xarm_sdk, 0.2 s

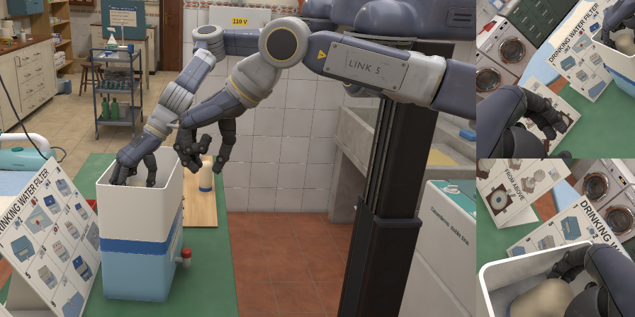R 542 40 281, 0 0 -100, 86 52 0, 43, tips 15 19 124, 24 77 125, 7 77 125, -10 40 63, -21 39 57. L 390 324 470, 0 -1 -100, -94 35 0, 20, tips 15 -30 124, 24 -65 126, 6 -65 126, -10 -40 66, -21 -39 59. Base. Camera 418 972 740, -11 -92 -37, -99 10 6
right.set_servo_cartesian([542.1, 40.4, 280.8, -179.9, 0.1, 121.1])
right.set_gripper_position(380)
right.move_thumb(14.9, 19.1, 123.9)
right.move_index(24.5, 77.0, 125.1)
right.move_middle(6.6, 77.2, 125.1)
right.move_ring(-9.8, 40.0, 63.2)
right.move_little(-20.9, 39.5, 56.6)
left.set_servo_cartesian([390.4, 324.5, 470.4, 180.0, -0.5, -110.3])
left.set_gripper_position(174)
left.move_thumb(15.2, -29.8, 124.1)
left.move_index(24.3, -64.5, 125.6)
left.move_middle(5.8, -64.5, 125.8)
left.move_ring(-9.8, -40.0, 66.1)
left.move_little(-21.4, -38.7, 59.3)
base.move(0.0, 0.0, 0.0)

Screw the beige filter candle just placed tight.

right.set_servo_cartesian([543.3, 41.5, 281.2, -179.8, 0.1, 98.6])
right.set_gripper_position(245)
right.move_thumb(16.8, 34.5, 121.1)
right.move_index(22.5, 66.0, 124.1)
right.move_middle(5.5, 66.1, 123.2)
right.move_ring(-9.8, 40.0, 60.2)
right.move_little(-20.9, 39.5, 54.6)
left.set_servo_cartesian([390.6, 324.9, 470.4, 179.9, -0.5, -110.3])
left.set_gripper_position(176)
left.move_thumb(15.4, -29.7, 124.2)
left.move_index(24.4, -65.0, 125.6)
left.move_middle(6.1, -64.9, 125.8)
left.move_little(-21.2, -38.6, 59.2)
